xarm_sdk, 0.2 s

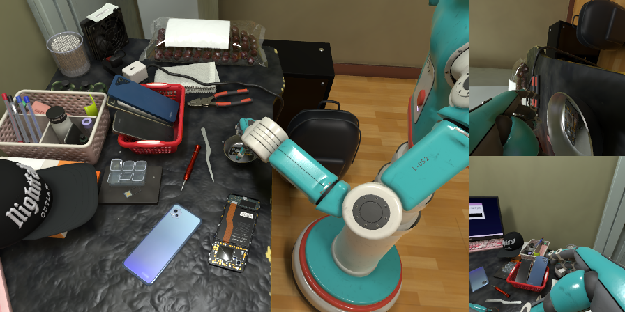R 422 -95 344, -5 79 -61, 99 10 5, 63, tips 10 -8 81, 14 69 82, 3 70 83, -8 70 80, -19 69 68. L 402 107 35, 44 -3 -90, -3 100 -5, 53, tips 8 9 77, 9 -79 75, 4 -29 49, -7 -27 44, -14 -26 39. Camera 300 585 632, 15 -59 -80, -96 -27 2
right.set_servo_cartesian([422.5, -94.9, 344.1, 175.0, -52.2, 99.8])
right.set_gripper_position(850)
right.move_thumb(9.8, -7.6, 81.3)
right.move_index(13.9, 69.4, 82.1)
right.move_middle(2.6, 69.8, 82.7)
right.move_ring(-8.3, 70.1, 80.3)
right.move_little(-18.6, 68.6, 67.6)
left.set_servo_cartesian([401.7, 107.2, 34.6, -176.6, 26.2, -176.5])
left.set_gripper_position(717)
left.move_thumb(8.2, 9.3, 77.1)
left.move_index(9.4, -79.0, 74.6)
left.move_middle(4.4, -29.2, 48.9)
left.move_ring(-6.8, -26.6, 43.5)
left.move_little(-14.5, -25.8, 39.4)

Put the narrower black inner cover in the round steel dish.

right.set_servo_cartesian([422.5, -94.9, 344.0, 174.9, -52.2, 99.8])
left.set_servo_cartesian([395.1, 118.6, 56.0, -176.6, 26.2, -176.5])
left.set_gripper_position(736)
left.move_thumb(10.8, 11.1, 78.5)
left.move_index(10.4, -73.6, 78.4)
left.move_middle(4.4, -29.2, 49.0)
left.move_ring(-6.6, -26.4, 43.4)
left.move_little(-14.3, -25.8, 39.4)
